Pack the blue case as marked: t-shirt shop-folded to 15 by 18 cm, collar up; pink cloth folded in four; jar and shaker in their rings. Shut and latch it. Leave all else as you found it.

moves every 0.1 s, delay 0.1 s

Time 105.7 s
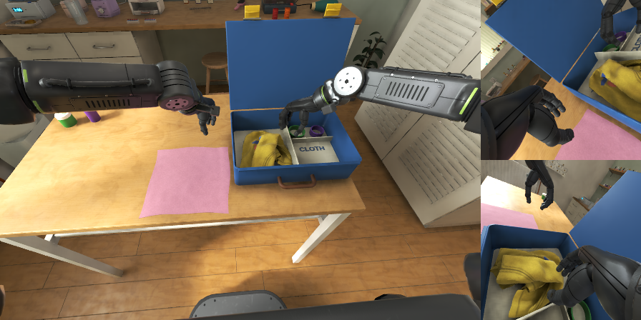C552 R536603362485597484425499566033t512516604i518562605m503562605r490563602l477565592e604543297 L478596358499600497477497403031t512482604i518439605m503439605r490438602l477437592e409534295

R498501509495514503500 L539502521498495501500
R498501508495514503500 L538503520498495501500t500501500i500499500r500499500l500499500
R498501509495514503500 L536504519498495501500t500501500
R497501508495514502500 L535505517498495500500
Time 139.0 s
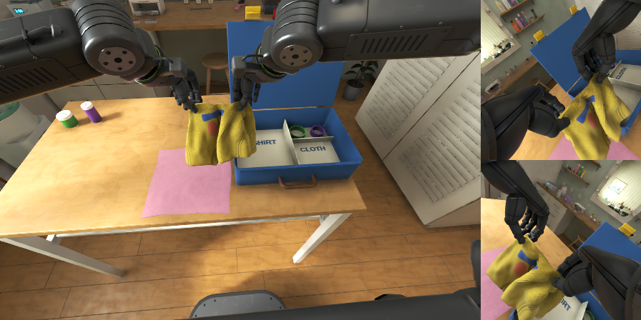C552 R500568343484598493461500592001t515535603i517550606m503547605r489542603l477543592e587515300 L474568341516599496477500403001t516464603i519450606m503451605r490457602l477456592e395534284

B502534500
B503542500
B503549500
B504555499
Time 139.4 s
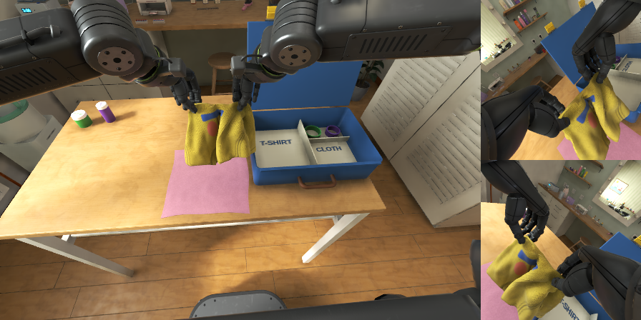C552 R500568343484598493461500592001t515535603i517550606m503547605r489542603l477543592e589515300 L474568341516599496477500403001t516464603i519450606m503451605r490457602l477456592e397534284

B504560499
B505564500
B505566500
B505567500
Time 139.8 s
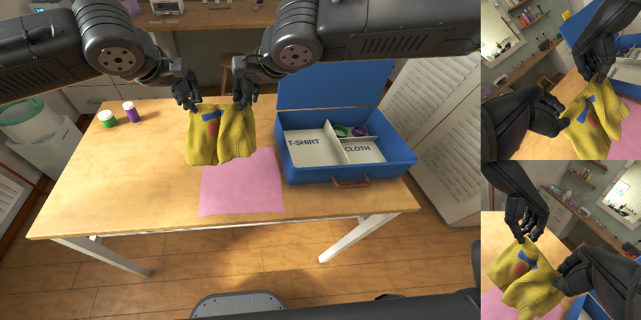C552 R500568343484598493461500592001t515535603i517550606m503547605r489542603l477543592e591515300 L474568341516599496477500403001t516464603i519450606m503451605r490457602l477456592e398534284

B504567500
B504566500
B505564499
B505560499
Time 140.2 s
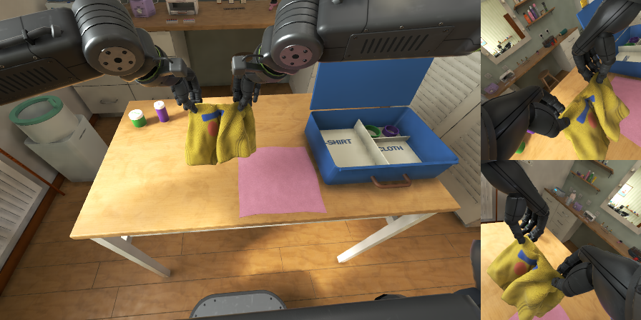C552 R500568343484599493461500592001t515535603i517550606m503547605r489542603l477543592e591515300 L474568341516599496477500403001t516464603i519450606m503451605r490457602l477456592e399534284

B504555500
B503548500
B503541500
B502533500
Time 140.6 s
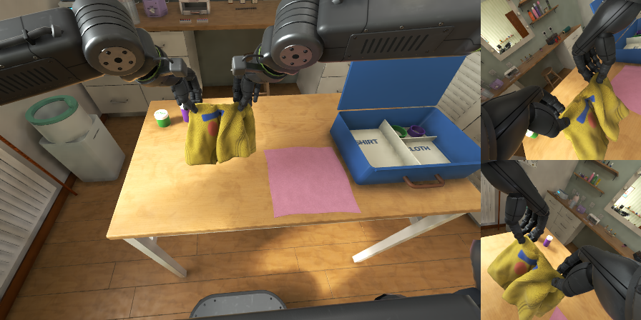C552 R500568343484599493461500592001t515535603i517550606m503547605r489542603l477543592e591515299 L474568341517599496477500403001t516464603i519450606m503451605r490457602l477456592e398534284

B501525500
B501516500
B501507500
hold
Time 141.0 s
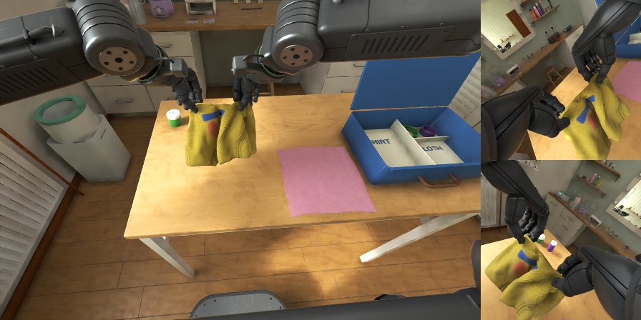C552 R500568343484599493461500592001t515535603i517550606m503547605r489542603l477543592e589515299 L474568341517599496477500403001t516464603i519450606m503451605r490457602l477456592e397534284

hold
hold
hold
hold
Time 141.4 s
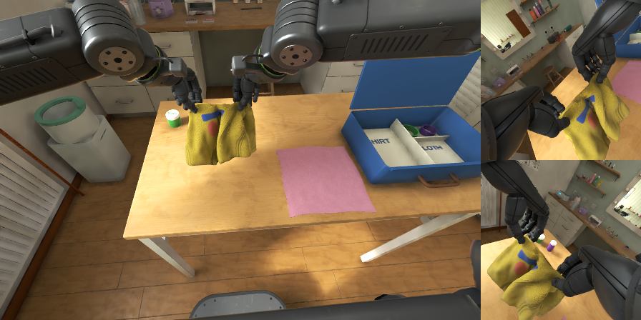C552 R500568343484598493461500592001t515535603i517550606m503547605r489542603l477543592e587515299 L474568341516599496477500403001t516464603i519450606m503451605r490457602l477456592e394534284

hold
hold
hold
hold
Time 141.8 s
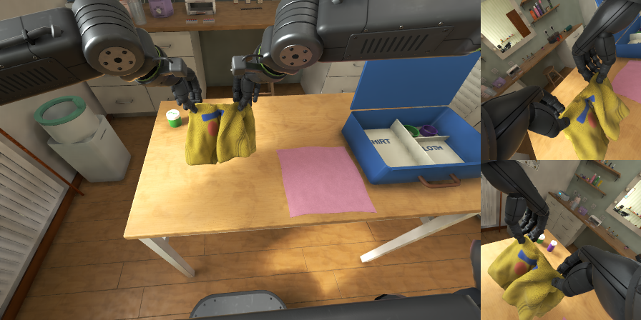C552 R500568343484598493461500592001t515535603i517550606m503547605r489542603l477543592e587515299 L474568341516599496477500403001t516464603i519450606m503451605r490457602l477456592e395534284

hold
hold
hold
hold
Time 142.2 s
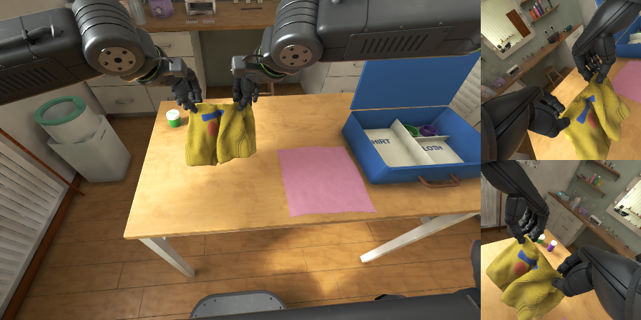C552 R500568343484598493461500592001t515535603i517550606m503547605r489542603l477543592e587515299 L474568341516599496477500403001t516464603i519450606m503451605r490457602l477456592e395534284

hold
hold
R501500497 L500500497
R501501496 L501501496
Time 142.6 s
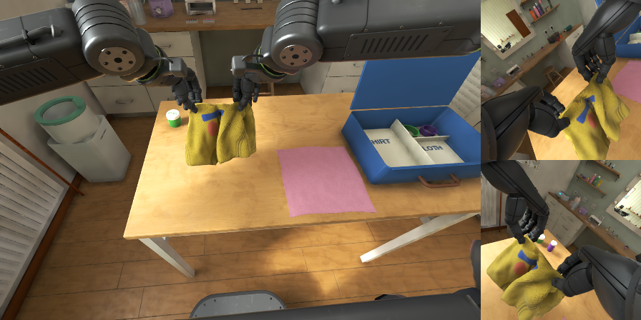C552 R500568343484598493461500592001t515535603i517550606m503547605r489542603l477543592e587515299 L474568341516599496477500403001t516464603i519450606m503451605r490457602l477456592e395534284

R502501493499499500500 L502502493499501500500
R502502491499499499500 L502502491
R503504488498499499500 L503504488498501501500
R503505486498498499500 L503505485498501501500
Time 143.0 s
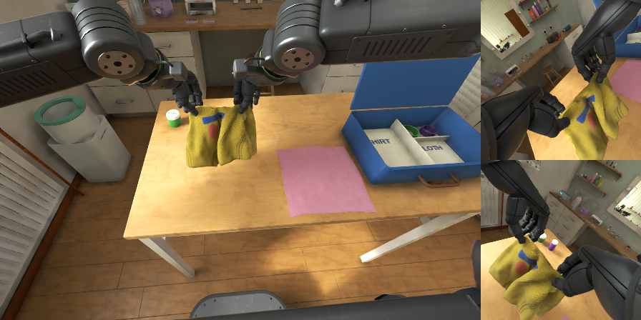C552 R500569341485598492461501592001t515535603i517550606m503547605r489542603l477543592e588515299 L474569339516599495476499403001t516464603i519450606m503451605r490457602l477456592e395535284

R504507482498498499500 L504507482497502501500
R505509480498497498500 L505508479497503501500
R505511477497497498500 L505510477497503502500
R506512475496497498500 L505512475497503502500
